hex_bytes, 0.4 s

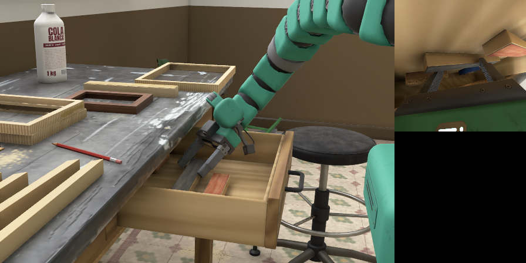R -2 407 1093, -63 64 -43, 51 -8 -86, 86. Camera 432, 1 28 96, 100 -2 0

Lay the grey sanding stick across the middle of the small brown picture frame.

84D8527EB7A28126E8A6C
